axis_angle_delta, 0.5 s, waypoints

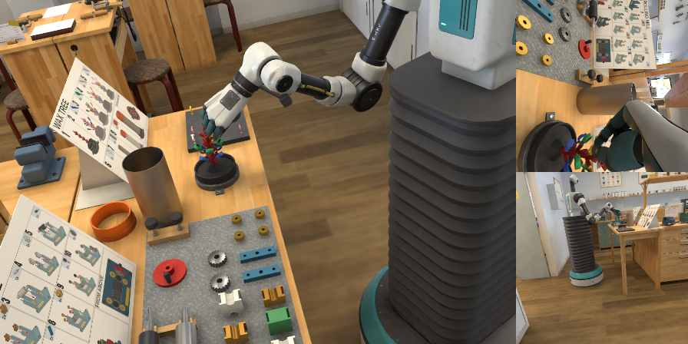R 497 -351 1002, 22 -53 -82, 93 36 1, 0, tips 15 39 124, 17 51 125, 6 44 72, -10 40 63, -21 39 58. Base. Camera 871 633 1657, -34 -72 -60, -83 53 -16

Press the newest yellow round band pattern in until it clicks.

position: -0.2 0.2 0.3; rotation: -0.20 0.96 -0.20 0.6; thumb: 0.0 0.6 -0.2; index: 0.1 -0.7 -0.2; middle: 0.0 0.0 -0.3; ring: 0.0 0.1 -0.2; little: 0.0 0.1 -0.2
base: 0.0 0.0 0.0
